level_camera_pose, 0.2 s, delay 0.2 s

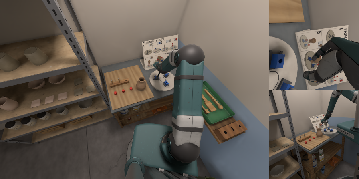R 238 717 677, 48 81 35, -57 -2 82, 22, tips 15 21 125, 15 72 125, 7 43 73. Camera 869, 0 85 53, 100 0 0
R560679419548581535443498582022t500500500i500500500m500500500

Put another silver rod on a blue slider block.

R533676414541581542431498572022i500501500
